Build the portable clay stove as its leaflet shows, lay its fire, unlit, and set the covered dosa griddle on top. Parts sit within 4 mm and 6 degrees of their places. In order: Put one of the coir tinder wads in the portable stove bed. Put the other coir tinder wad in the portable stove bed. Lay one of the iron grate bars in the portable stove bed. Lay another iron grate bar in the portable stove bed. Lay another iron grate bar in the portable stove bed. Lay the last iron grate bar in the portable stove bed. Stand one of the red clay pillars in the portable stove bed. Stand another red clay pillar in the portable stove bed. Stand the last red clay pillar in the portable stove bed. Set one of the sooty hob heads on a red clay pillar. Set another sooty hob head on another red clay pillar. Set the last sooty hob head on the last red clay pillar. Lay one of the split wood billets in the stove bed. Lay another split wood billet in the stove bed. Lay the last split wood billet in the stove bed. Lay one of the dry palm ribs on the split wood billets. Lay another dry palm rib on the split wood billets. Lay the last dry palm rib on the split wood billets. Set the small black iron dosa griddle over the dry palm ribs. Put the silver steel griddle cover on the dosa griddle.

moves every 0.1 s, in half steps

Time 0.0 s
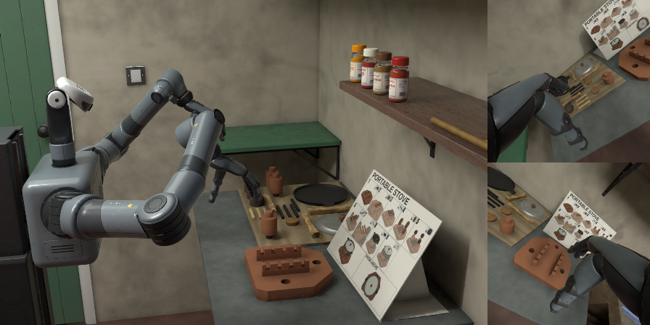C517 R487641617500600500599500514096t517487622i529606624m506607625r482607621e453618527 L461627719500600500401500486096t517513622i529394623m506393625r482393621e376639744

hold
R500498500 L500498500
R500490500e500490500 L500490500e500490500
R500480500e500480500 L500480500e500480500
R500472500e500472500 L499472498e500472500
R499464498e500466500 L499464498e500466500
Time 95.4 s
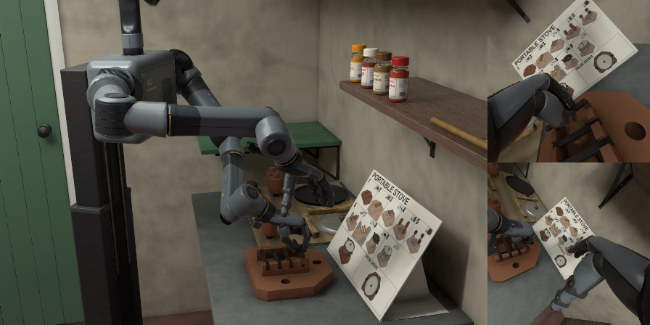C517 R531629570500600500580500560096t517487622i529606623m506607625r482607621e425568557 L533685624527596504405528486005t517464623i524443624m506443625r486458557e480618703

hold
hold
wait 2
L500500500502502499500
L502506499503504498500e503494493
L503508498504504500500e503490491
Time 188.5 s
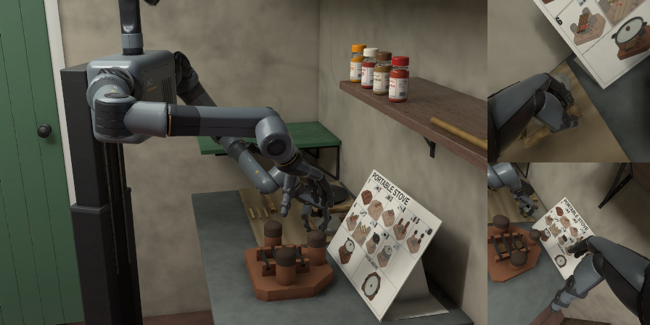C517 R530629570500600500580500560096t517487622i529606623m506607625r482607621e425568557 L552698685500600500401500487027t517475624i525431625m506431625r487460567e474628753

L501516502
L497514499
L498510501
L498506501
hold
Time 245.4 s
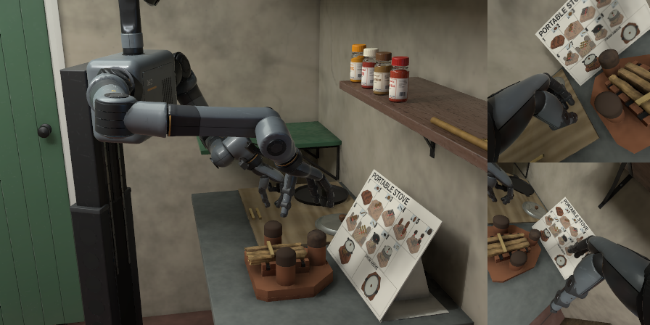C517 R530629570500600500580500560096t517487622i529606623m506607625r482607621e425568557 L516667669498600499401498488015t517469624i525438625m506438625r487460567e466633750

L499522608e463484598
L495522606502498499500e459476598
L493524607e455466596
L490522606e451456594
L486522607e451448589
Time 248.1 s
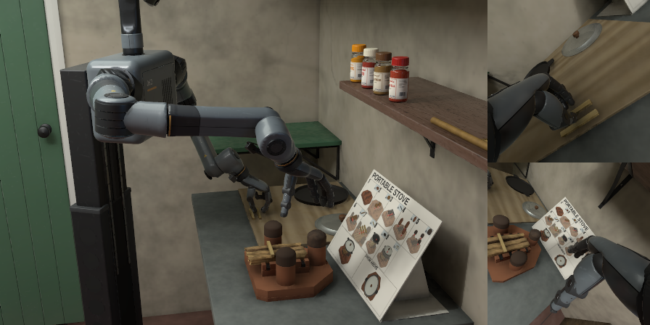C517 R530629570500600500580500560096t517487622i529606623m506607625r482607621e425568557 L506700736500600501401500487015t517469624i525438625m506438625r487460567e435608796

L501506502
L500504500
L502504499
L503506501
L503506501
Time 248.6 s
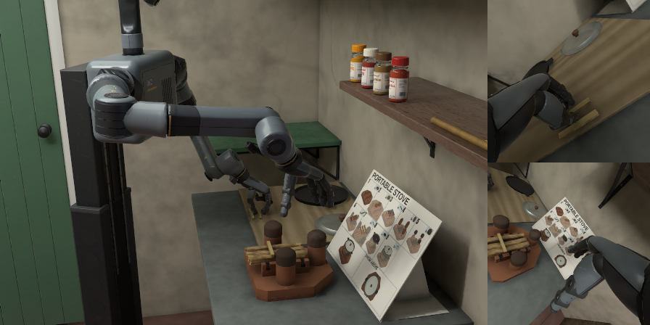C517 R530629570500600500580500560096t517487622i529606623m506607625r482607621e425568557 L506701736500600501401500487015t517469624i525438625m506438625r487460567e435609796

hold
Lt500499500
hold
hold
L498504501499500498500t500494500i499507500m500506500
hold
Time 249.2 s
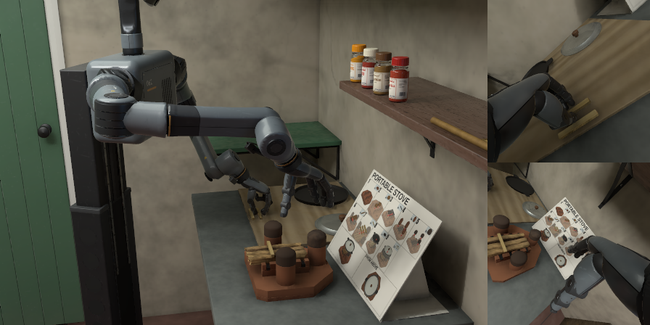C517 R530629570500600500580500560096t517487622i529606623m506607625r482607621e425568557 L506701735501600500401501487013t516469624i525439625m506440625r487460567e435609796

L501504502500500500500t500493499i499507499m500506499
Lt501496499i499506499m500506499
Lt501494498i500503499m500502499
Lt501489497i500505498m500503498r500500498
Lt502484495i500506497m500504497r500500497
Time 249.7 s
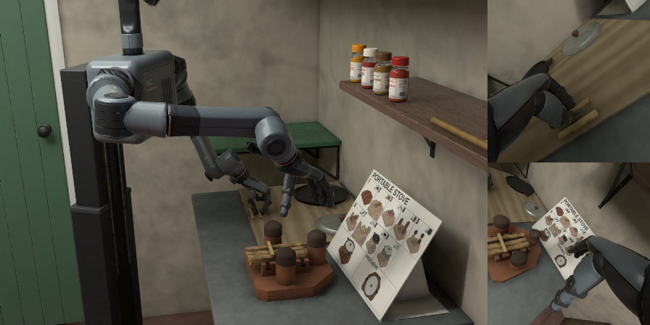C517 R530629570500600500580500560096t517487622i529606623m506607625r482607621e425568557 L506701735500600500401500488006t516467624i524445625m506444624r487460566e435609796

Lr500500497
Lm500505498r500500497
Lt502486496r500500497
Lr500500497
hold
Lr500500497
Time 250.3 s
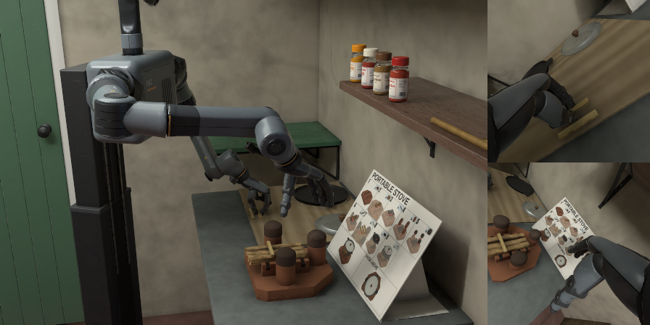C517 R530629570500600500580500560096t517487622i529606623m506607625r482607621e425568557 L506702735500600500401500487005t516466624i524444625m506444625r487460561e435609796

L501492502
L500472500
L501446487r500499499e510474515
L504424469e518478512
L506418446e522496500
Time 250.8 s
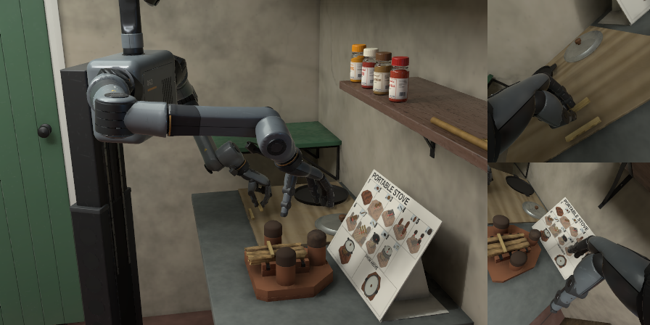C517 R530629570500600500580500560096t517487622i529606623m506607625r482607621e425568557 L507691733501600500401501487005t516466624i524444625m506444625r487459558e437605798

L507426426r500499499e527522483
L512436411e532548465
L513446403e539564451
L513456399e545568437
L512462397e548566424
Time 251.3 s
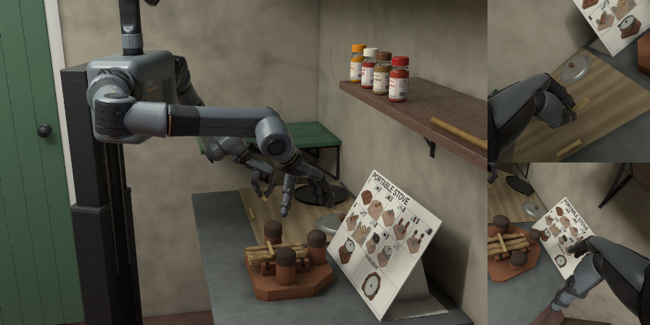C517 R530629570500600500580500560096t517487622i529606623m506607625r482607621e425568557 L510675712501600500401501487005t516466624i524444625m506444625r487458557e446617788

L512468394e552562414
L512472394498498501500e553554406
L514474393
L513474391
L511476393
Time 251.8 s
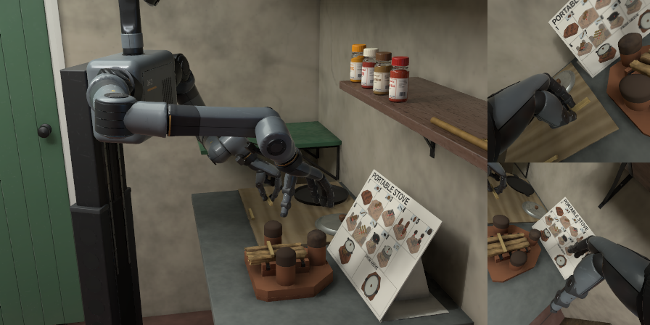C517 R530629570500600500580500560096t517487622i529606623m506607625r482607621e425568557 L514666680500600500401500486005t516466624i524444625m506444625r487458557e460631762

L512476394e547514396
L513480391e544504395
L513484391e537496395
L513490391498500501500e530490395
L513498391e524484397
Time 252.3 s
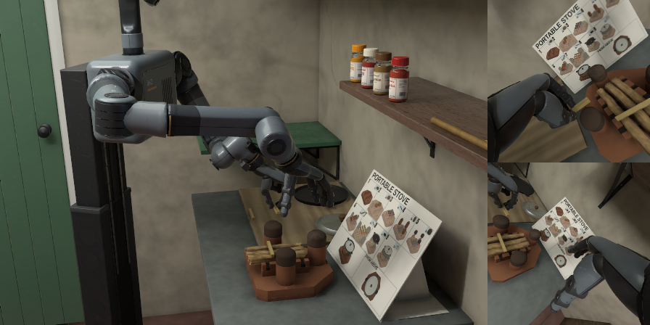C517 R530629570500600500580500560096t517487622i529606623m506607625r482607621e425568557 L518661650500600500401500486005t516466624i524444625m506444625r487458557e471632733

L512514394e516480404
L512532401e507478412
L509550425e500482433
L507562455e496490460
L504560481
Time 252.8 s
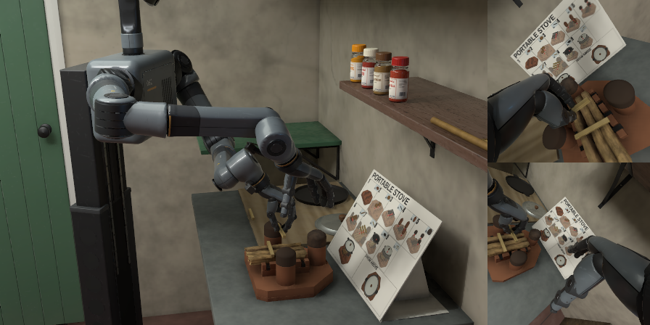C517 R530629569500600500580500560096t517487622i529606623m506607625r482607621e425568557 L520671627500600501401500486005t516466624i524444625m506444625r487458557e473627711

L502546496
L499528503
hold
hold
hold
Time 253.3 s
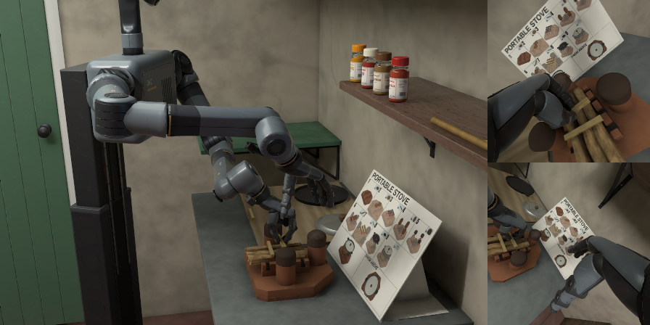C517 R530629570500600500580500560096t517487622i529606623m506607625r482607621e425568557 L521678626500600500401500487005t516466624i524444625m506444625r487458557e472628711

hold
hold
L503504501500502504500
L503508501500504507500
L503510501
L501512502
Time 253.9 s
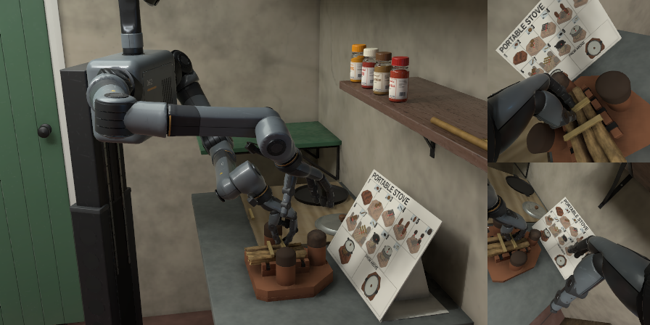C517 R530629570500600500580500560096t517487622i529606623m506607625r482607621e425568557 L521679626497600500401497488005t516466624i524444625m506444625r487458557e472627711

L500512500
L498510501
L498508501
L500508500
hold
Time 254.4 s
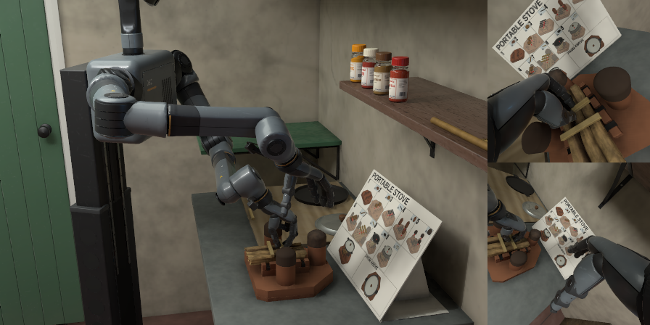C517 R530629570500600500580500560096t517487622i529606623m506607625r482607621e425568557 L521682626497600500401497488005t516466624i524444625m506444625r487458557e472628711

hold
L500500500
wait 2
Lt501490497i500505498r500499500
Lt500497499i500502499m500502499r500499500
Lt500501500i500499500m500499500r500501500
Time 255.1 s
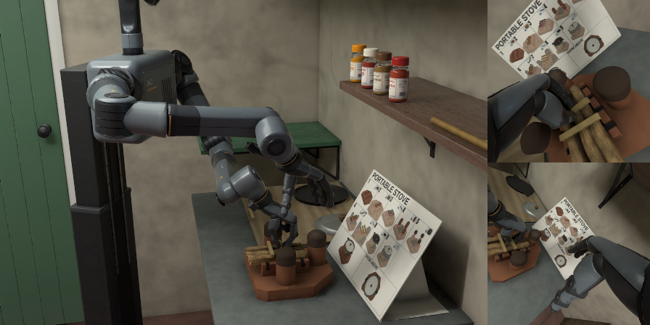C517 R530629570500600500580500560096t517487622i529606623m506607625r482607621e425568557 L521682626497600500401497488007t516467624i524443625m506444625r486457557e472628711

Lt500501500i500499500m500498500r500501500
Lt500501500i500498500m500498500
Lt500502500i500498500m500498500
Lt500504500i500497500m500497500
Lt500502500i500496500m500496500r500500502
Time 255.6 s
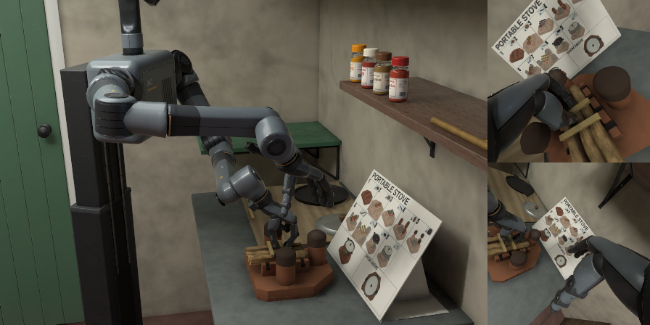C517 R530629570500600500580500560096t517487622i529606623m506607625r482607621e425568557 L521682626497600500401497488014t516470624i525440625m506440625r487458557e472628711

Lt501500500r500501505
Lr500501505
Lr500501506
Lt500499500r500501505
hold
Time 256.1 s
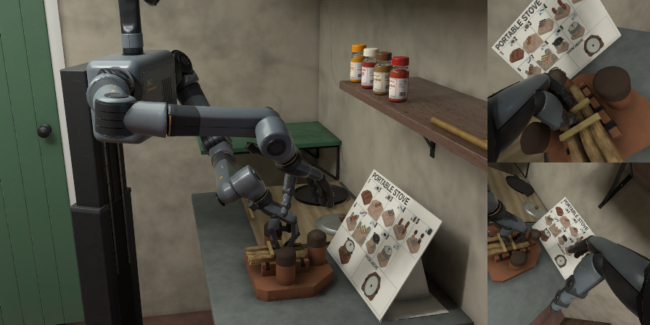C517 R530629570500600500580500560096t517487622i529606623m506607625r482607621e425568557 L521682626497600500401497488015t517469624i525437625m506438625r487460565e472628711

Lr500500502
L500496500
L500480500
L499460506
L496438519
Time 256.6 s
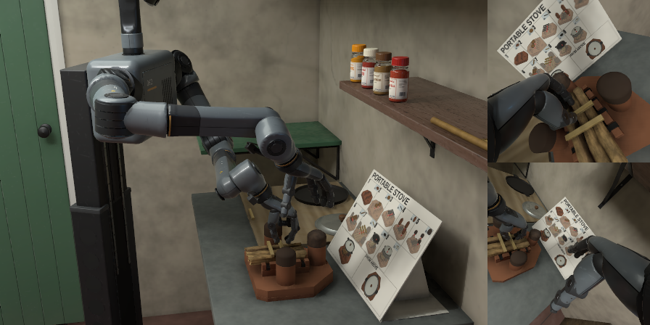C517 R530629570500600500580500560096t517487622i529606623m506607625r482607621e425568557 L521676627497600499401497488015t517469624i525437625m506438625r487460566e472628711

L492428539e511506538
L487442568e505514563
L483464592e494522583
L481486603e483524592
L479500607502498499500e474518596
